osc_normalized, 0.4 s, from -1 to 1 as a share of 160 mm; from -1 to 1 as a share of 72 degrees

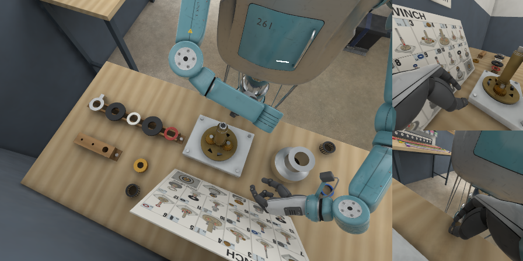R 259 -41 21, 5 -37 -93, -99 -12 0, 5, tips 15 33 124, 16 62 125, 7 44 74. L 521 112 96, -45 -56 -70, -80 60 2, 14, tips 15 -26 124, 15 -67 126, 7 -44 74. Base. Camera 643 -20 725, -32 -17 -93, -39 92 -4

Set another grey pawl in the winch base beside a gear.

[0.007, 0.001, 0.025, 0.000, 0.000, -0.002, 0.99, 0.000, 0.000, 0.000, 0.000, 0.000, 0.000, 0.000, 0.000, -0.006, 0.000, 0.000, 0.000, 0.000, 0.000, 0.000, 0.70, 0.000, 0.000, 0.000, 0.000, 0.000, 0.000, 0.000, 0.000, 0.000, 0.000, 0.000, 0.000]
